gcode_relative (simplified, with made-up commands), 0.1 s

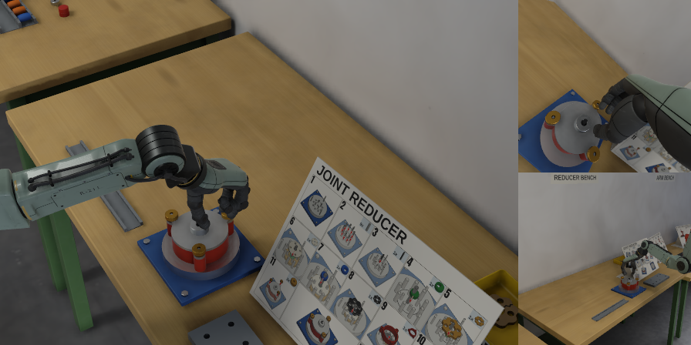R 588 188 940, 0 -1 -100, 77 64 -1, 35, tips 20 29 149, 30 83 150, 8 83 150, -13 48 80. Base. Camera 616 -888 1975, 4 75 -66, 100 -5 0

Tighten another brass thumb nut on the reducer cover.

G91 G1 X2.6 Y4.6 Z0.4 A-0.4 B-0.3 C7.8 S34.9
